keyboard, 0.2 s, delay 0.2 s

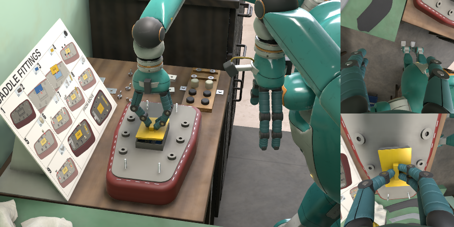R -32 800 1153, 5 100 -7, 98 -6 -18, 5, tips 0 -13 144, 12 9 146, -12 9 146. L 185 622 908, 0 100 0, -6 0 100, 126, tips 0 75 145, 12 -74 147, -12 -74 147. Base. Camera 912, 1 56 83, 100 -1 0

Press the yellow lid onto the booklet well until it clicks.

R> a1 f1 w1 x5
